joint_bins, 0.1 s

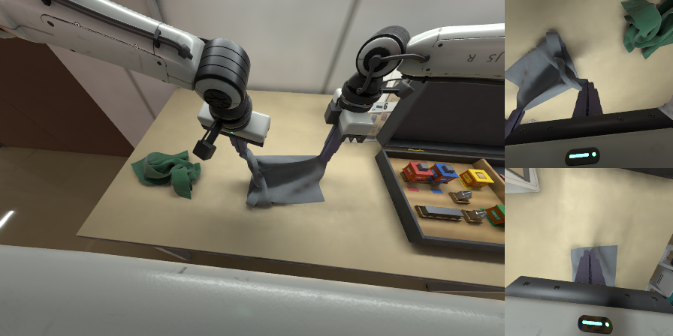R joints 111 36 -115 98 -74 76 -33, 471 -171 896, -1 0 -100, -100 0 1, 2. L joints 118 23 -113 117 85 -69 -100, 451 68 923, 38 1 -93, 22 97 10, 2. Torso joints 309. Base. Head 6 54. Camera 142 7 1268, 58 6 -81, 10 -100 0

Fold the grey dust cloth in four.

125 126 128 121 127 127 124 0 124 125 125 123 123 131 118 0 128 128 128 128 128 128
